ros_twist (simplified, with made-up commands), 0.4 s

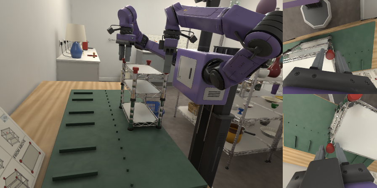R 464 -43 291, 0 0 -100, -60 80 0, 34. L 306 182 289, 0 0 -100, 33 94 0, 34. Base. Camera 557 860 407, -21 -93 -32, -98 19 10

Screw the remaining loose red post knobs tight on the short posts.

right_twist: {linear: {x: 0.000, y: 0.000, z: 0.000}, angular: {x: 0.00, y: 0.00, z: -0.24}}
right_gripper: {position: 0.000}
left_twist: {linear: {x: 0.000, y: 0.000, z: 0.001}, angular: {x: 0.00, y: 0.00, z: -0.23}}
left_gripper: {position: 0.000}
cmd_vel: {linear: {x: 0.000, y: 0.000}, angular: {z: 0.000}}
